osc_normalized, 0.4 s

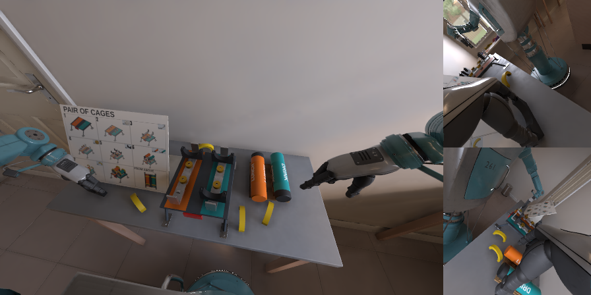R 371 -222 992, 0 0 -100, 6 100 0, 63, tips 15 -6 125, 15 100 126, 6 44 74. L 365 531 822, 0 -1 -100, 16 99 0, 54, tips 15 3 125, 16 -90 128, 7 -43 68. Base. Head 8 47. Camera 161 11 1327, 68 10 -73, 14 -99 0

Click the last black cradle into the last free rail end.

[0.000, 0.000, 0.000, 0.000, 0.000, 0.000, -0.31, 0.000, 0.000, 0.000, 0.000, 0.000, 0.000, 0.000, 0.000, 0.000, 0.003, -0.051, 0.097, 0.003, 0.002, 0.013, 0.18, 0.000, 0.000, 0.000, 0.000, 0.000, 0.000, 0.000, 0.000, -0.021, 0.000, 0.000, 0.000, 0.000, 0.000]
